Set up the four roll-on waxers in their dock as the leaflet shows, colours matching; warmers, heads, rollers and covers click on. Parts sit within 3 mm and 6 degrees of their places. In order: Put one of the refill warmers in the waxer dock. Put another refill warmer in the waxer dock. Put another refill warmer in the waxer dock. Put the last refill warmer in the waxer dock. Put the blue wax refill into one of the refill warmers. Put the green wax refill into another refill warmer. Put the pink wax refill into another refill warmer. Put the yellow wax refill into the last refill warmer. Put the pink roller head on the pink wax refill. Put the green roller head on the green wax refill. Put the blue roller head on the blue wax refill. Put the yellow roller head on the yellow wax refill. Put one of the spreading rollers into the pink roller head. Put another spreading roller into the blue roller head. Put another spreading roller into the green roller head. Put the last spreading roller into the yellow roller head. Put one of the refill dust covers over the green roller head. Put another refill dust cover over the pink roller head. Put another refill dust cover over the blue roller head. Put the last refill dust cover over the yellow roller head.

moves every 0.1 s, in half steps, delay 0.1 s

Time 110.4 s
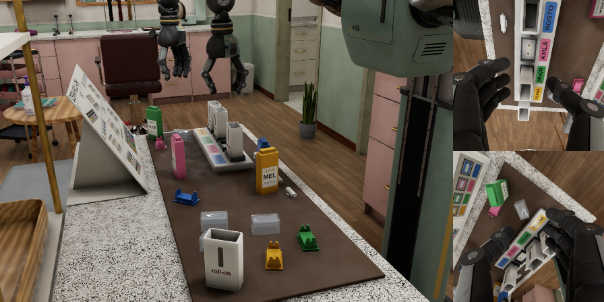C522 R457565582500600499558500581052t500466650i523541652m500536651r477541651e519479620 L497567535502600500403502476048t500534645i523468647m500468647r477468647e542476477

Rt500465494i500549479r500549479
Rm500514496
Rt500490497i500509492r500509493
hold
R499502496t500501499i500502498m500499499 L502500490500498500500
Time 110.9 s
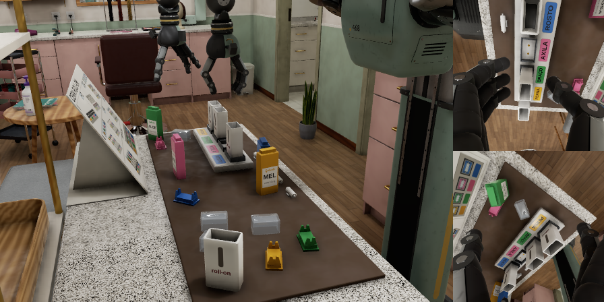C522 R457565582500600499558500581126t500424645i523601630m500573647r477601630e519479619 L497567535502600501403502476048t500534645i523468647m500468647r477468647e542476477

R488514489t500506500m500495500 L503502470500494500500
R472530481t500509500m500492500 L502506443500488500500
R455544473t500510499m500490499 L500510416500484500500
R448554467t500510499m500489499 L500512399500480500500
R450552467t500508499m500490499 L501512393500478500500
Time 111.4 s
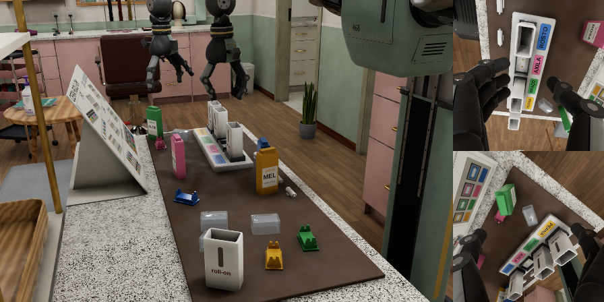C522 R449573577501600499558500581110t500435645i523603629m500563647r477603629e514482612 L497568521502600501406502466048t500534645i523468647m500468647r477468647e541476466

R459544474501500502500t500507500m500490500 L501512393500478500500
R471532483t500506500m500490500 L503512394500478502500
R484518488t500506500m500489501 L503512396500480502500e517504424
R495506495t500507499m500488500 L501512395498480500500
R500500498t500508499m500488500 L501512395500478500500
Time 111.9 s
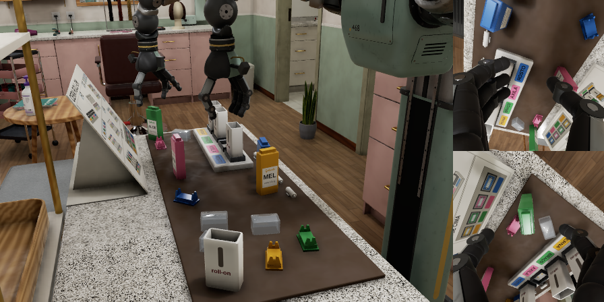C522 R440583572500600500558500581082t500445645i523602629m500545647r477603629e508490599 L497573489501600501416501446048t500534645i523468647m500468647r477468647e545478437

Rt500509500m500488500 L500514397500478500500
Rt500509500m500489500 L499514393500478500500
Rt500509500m500489500 L499512395500478500500
Rt500509500m500495500 L501512393498478500500e529510447
Rt500509500m500495500 L501512393498480501500e530508454
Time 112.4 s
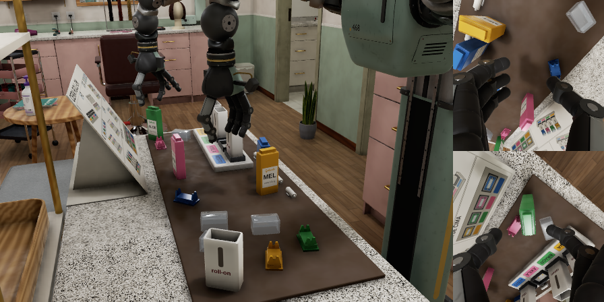C522 R440583571500600500558500581055t500457645i523602629m500530647r477603629e508490599 L497577460501600501429501430048t500534645i523468647m500468647r477468647e554481419

Rt500510500 L500512397500480502500e529510456
Rt500511500m500498500 L498512397500478500500
Rt500504499i500499501m500492498r500499501 L499514395498478500500
Rt500501500i500501500m500499500r500500499 L501514395498478500500
Rt500502500m500501500r500500499 L500512397500478502500
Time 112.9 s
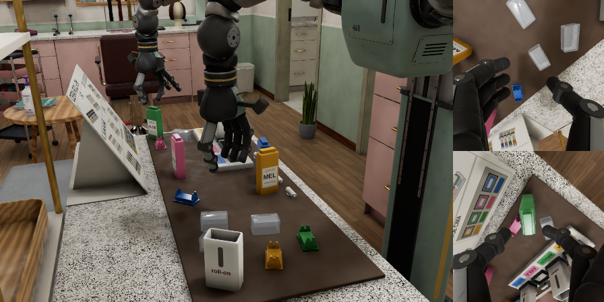C522 R440583571500600500558500581039t500467645i523602629m500524646r477602629e508490599 L497580435501600501442501418048t500534645i523468647m500468647r477468647e561484409

R504498501t500501500m500501500r500501499 L500512397500480502500
Rt500510498i500497502m500486496r500499501 L499512395498480501500e512512484
Rt500501500i500500499m500501500r500501500 L499514395498478500500
Rt500502500i500502498m500505501 L499512401498478500500
L500512407498480500500
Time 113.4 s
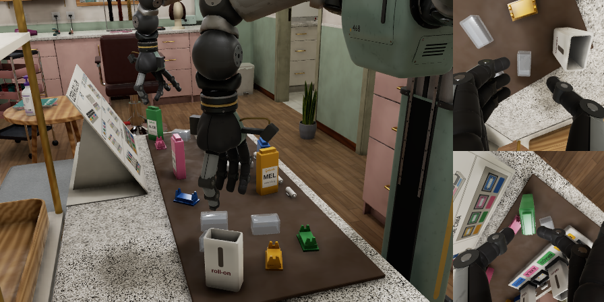C522 R440583571500600500558500581031t500471644i523599633m500521645r477603629e508490599 L496584406500600501460501408048t500534645i523468647m500468647r477468647e567487402

Ri500504496m500504501 L499508418498484501500
Ri500504496r500499501 L500506440500488502500
L503504464500492502500
L502500482
hold
